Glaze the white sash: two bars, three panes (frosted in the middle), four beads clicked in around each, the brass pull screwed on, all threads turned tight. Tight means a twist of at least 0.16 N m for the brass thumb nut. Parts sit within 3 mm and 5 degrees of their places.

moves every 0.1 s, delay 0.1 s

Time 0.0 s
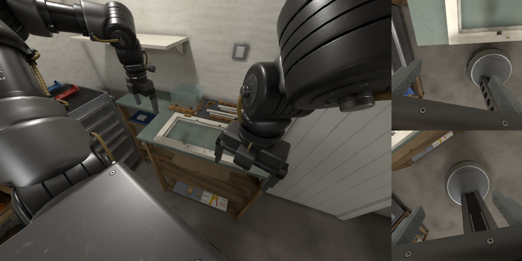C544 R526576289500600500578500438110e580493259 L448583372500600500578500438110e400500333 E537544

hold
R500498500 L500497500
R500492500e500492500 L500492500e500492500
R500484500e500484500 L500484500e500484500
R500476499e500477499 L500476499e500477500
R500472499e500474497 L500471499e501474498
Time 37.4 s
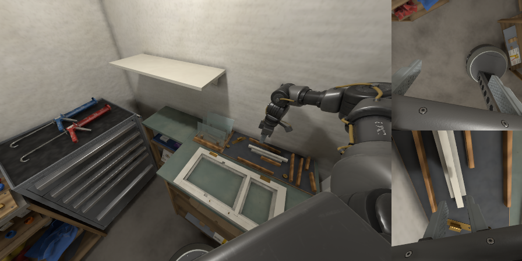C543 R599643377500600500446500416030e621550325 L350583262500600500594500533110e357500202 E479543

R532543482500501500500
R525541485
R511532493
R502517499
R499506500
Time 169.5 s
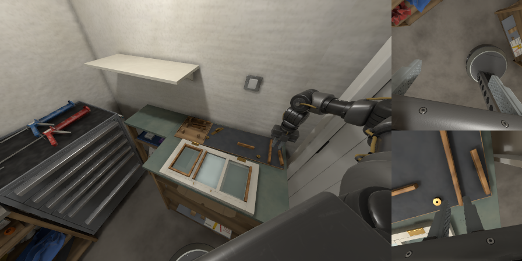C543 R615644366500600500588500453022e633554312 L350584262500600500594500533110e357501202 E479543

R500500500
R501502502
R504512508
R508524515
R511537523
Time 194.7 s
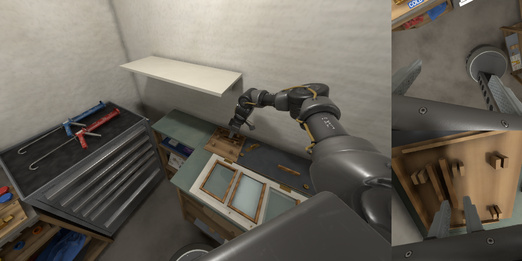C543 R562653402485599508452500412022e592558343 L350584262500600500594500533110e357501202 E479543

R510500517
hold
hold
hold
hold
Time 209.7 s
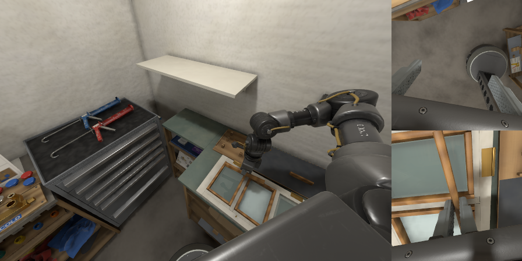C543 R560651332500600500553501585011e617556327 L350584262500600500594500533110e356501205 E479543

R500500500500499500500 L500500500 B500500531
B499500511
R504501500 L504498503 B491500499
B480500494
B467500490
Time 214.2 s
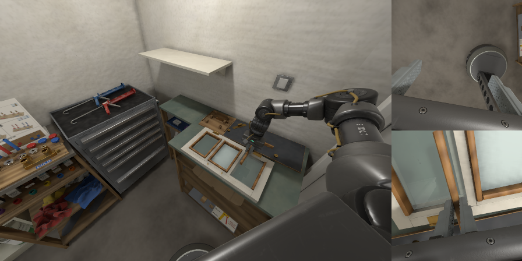C543 R579656368500600500424500565011e615556330 L350585263500600500594500533110e357501202 E479543

hold
R500500499
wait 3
R492500492502500501500
R485501483504500502500
R477502474505500504500
R474502470506500505500
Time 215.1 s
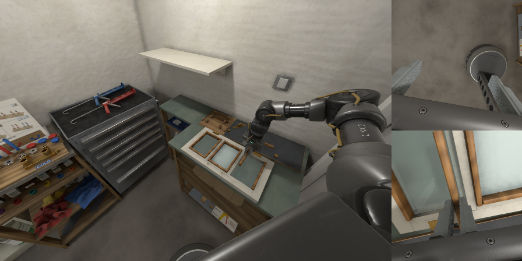C543 R575657363498600503424497565011e618556328 L350585262500600500594500533110e357501202 E479543

R476501472505500505500e506501495
R481502479504500504500e503501497
R487506490
R493511498
R497511502
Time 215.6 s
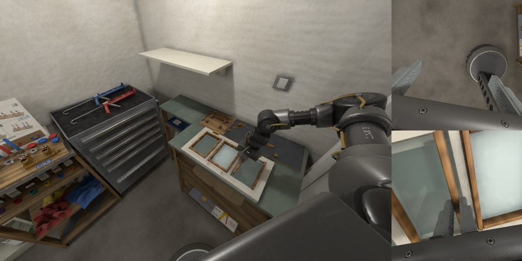C543 R565658354493599510425488565011e619558327 L350585263500600500594500533110e357501202 E479543

R498507502
R498503500
R497501498
R498502497499500501500
R499503499
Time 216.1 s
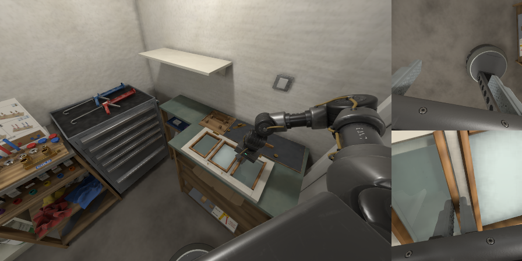C543 R564661354492599510425488565011e618559328 L350585263500600500594500533110e357501202 E479543

R499504501498500501500
R499505502499500501500
R499509502
R500513500
R500510500
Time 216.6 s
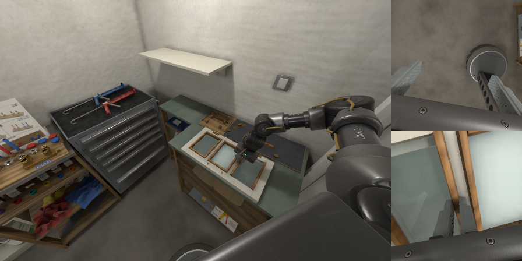C543 R564664354491599508425488565011e617561328 L350585263500600500594500533110e357501202 E479543

R501509500
hold
hold
R501504500
R501499499
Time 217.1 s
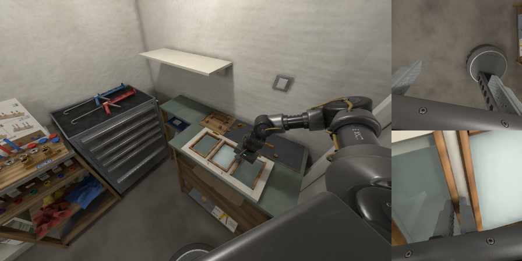C543 R564664355491599509425487565011e617561329 L351585263500600500594500533110e357501203 E479543

hold
R500498499
hold
hold
hold
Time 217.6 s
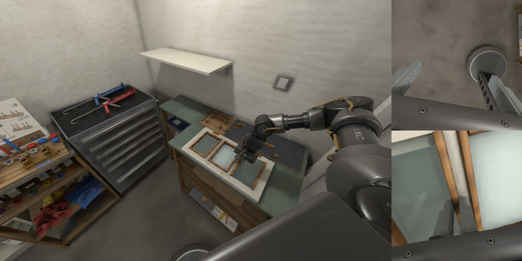C543 R563664354491599508425488565011e617561328 L350585262500600500594500533110e357501202 E479543

R500498499500500500511
hold
hold
hold
R503494501499501500500
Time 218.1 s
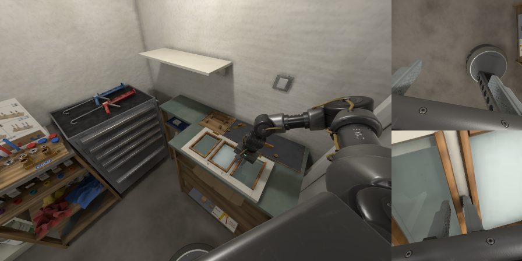C543 R564664354491599508425488565022e617561329 L350585263500600500594500533110e357501202 E479543

R507484504499504500500
R516480510499512500500
R528485518499523499500
R538493526498530498500
R541496530498533498500e505496496
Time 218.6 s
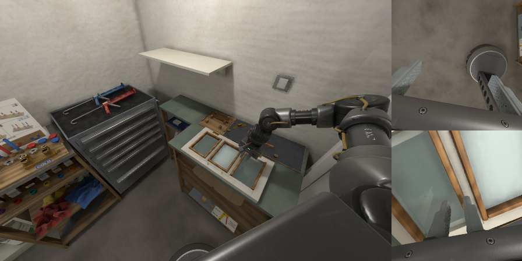C543 R574657361494599508445490583022e622558325 L350585263500600500594500533110e357501202 E479543

R540497530498534499500e503494498
R541497530498534499500e501497500
R540497529497534499500
R540496529497534499500
R539497529497534500500
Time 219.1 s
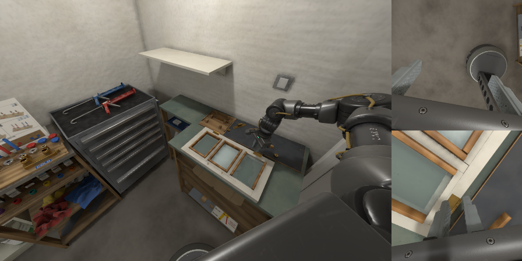C543 R592655373499600506494494600022e622556324 L350584263500600500594500533110e357501202 E479543

R540497530498534500500
R540497530498534500500
R539497528498533500500
R533497525498529500500
R526498520499522500500
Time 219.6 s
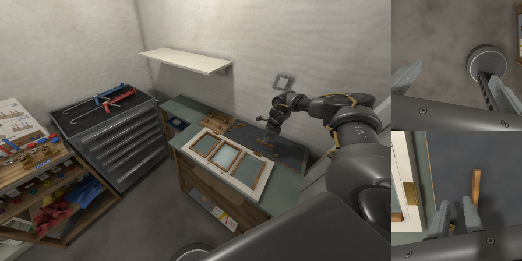C543 R612654387500600501550499587022e616559329 L350584263500600500594500533110e357501202 E479543

R516499513499514500500
R509499506
hold
hold
hold
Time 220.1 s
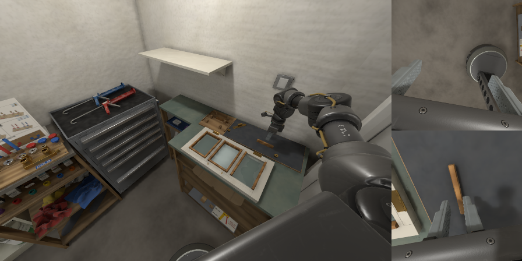C543 R618653391500600499564501577022e608562335 L350584263500600500594500533110e357501202 E479543

R500513501
R500526502
R500532501
R501527501
R501516500
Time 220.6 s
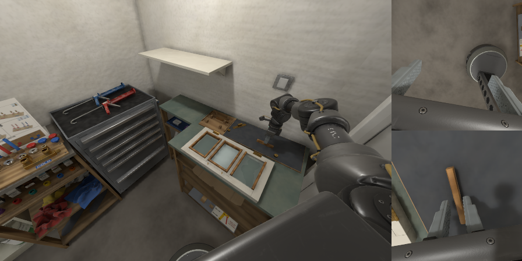C543 R618662392500600499564501577022e604567336 L350584262500600500594500533110e357501202 E479543

R500506500501500500500
R500500500
hold
hold
R500500500500500500478
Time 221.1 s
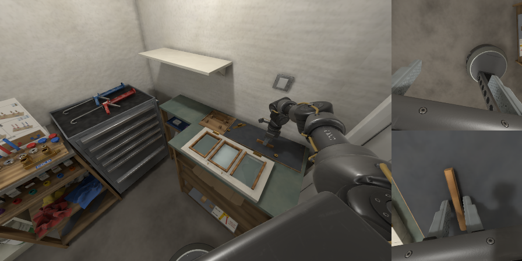C543 R618665392500600500564500577022e603570337 L350584263500600500594500533110e357501202 E479543

R500500500
hold
hold
hold
hold
R499493499
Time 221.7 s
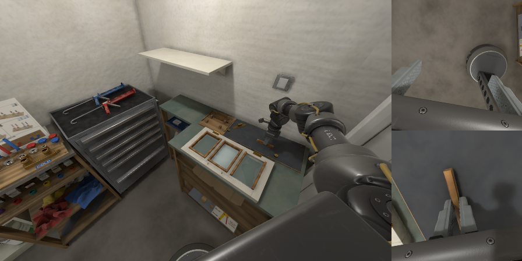C543 R618665392500600500564500577011e603570337 L350584263500600500594500533110e357501202 E479543

R497481497
R489476487
R477479472
R466486459e543482471
R460492453e534488475
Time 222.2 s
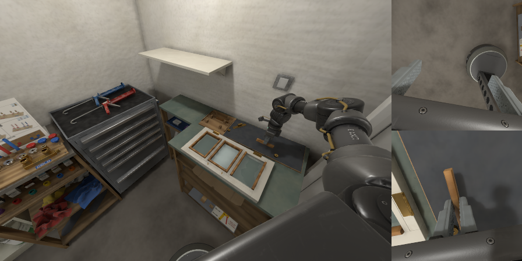C543 R612657385501600501564499577011e614563331 L350584262500600500594500533110e357501202 E479543

R456498449
R455499449
R455501448
R455500448499501501500
R455501447
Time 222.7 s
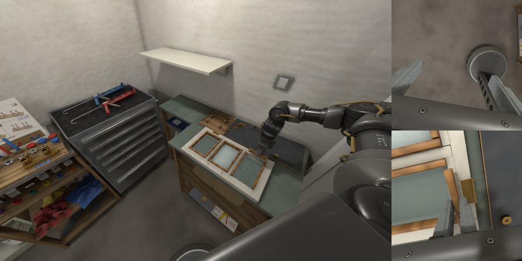C543 R590656361501600501564499577011e626560320 L350584263500600500594500533110e357501202 E479543

R455500448e495502505
R456501449e487501512
R457500450e482504516
R462500455
R471501465499501500500
